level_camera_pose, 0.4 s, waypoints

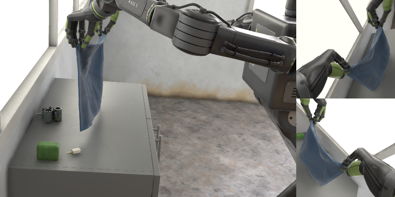R -138 298 1428, -19 98 -8, -92 -21 -32, 0, tips 17 39 125, 21 55 127, 6 52 125, -13 47 121, -27 49 109. L -178 288 1190, -18 98 12, 77 22 -60, 0, tips 13 -36 125, 22 -50 126, 5 -50 127, -13 -47 121, -27 -49 109. Camera 594, 3 35 94, 100 -9 0
R466574607481598492408479468000t500500500i500500500m500500500r500500500l500500500 L456572548482598512577522440000t500500500i500500500m500500500r500500500l500500500

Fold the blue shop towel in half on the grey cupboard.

R456577606478597489414476456000t502538480i499475489m499490495 L455574542478597511587525457000t507460479i496522489m500514492
